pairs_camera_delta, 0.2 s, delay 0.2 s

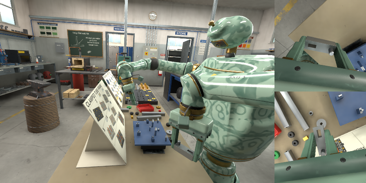R -19 65 769, 28 93 22, -11 26 -96, 21. L 150 184 396, -5 96 26, -67 -22 70, 62. Base. Camera 1264, 5 -96 -27

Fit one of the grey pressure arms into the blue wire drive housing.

R: position x=+6 y=+5 z=-22 rotation rx=+2.4 ry=-47.3 rz=-13.0 grip=-21 | L: position x=+0 y=+0 z=+0 grip=-10
